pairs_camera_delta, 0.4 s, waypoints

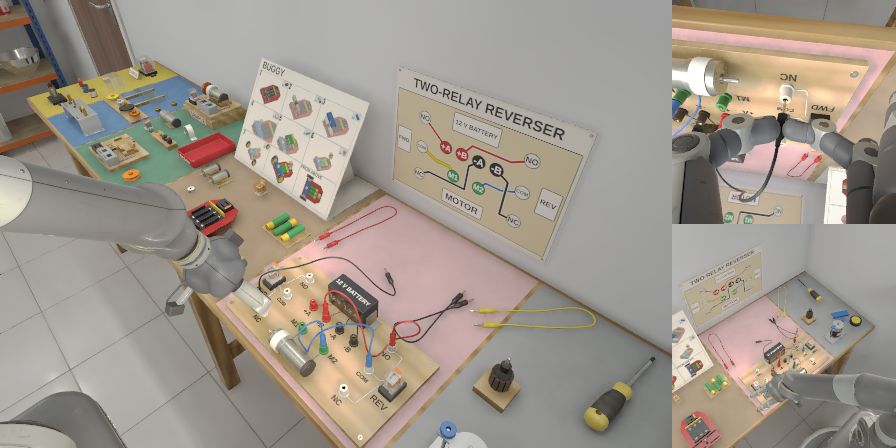R -151 137 813, 40 52 75, -67 -39 63, 1, tips 0 -16 159, 30 107 171, 0 9 160, -30 95 176. Base. Camera 1553, -3 -75 -66

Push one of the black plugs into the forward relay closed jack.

position x=+0 y=+11 z=+10 rotation rx=-0.5 ry=+1.2 rz=-1.3 grip=-1 thumb thumb_x=+0 thumb_y=+14 thumb_z=-9 index index_x=+0 index_y=+0 index_z=+0 middle middle_x=+0 middle_y=-17 middle_z=-11 ring ring_x=+0 ring_y=+0 ring_z=+0 | base forward=+0 left=+0 turn_left=+0.0
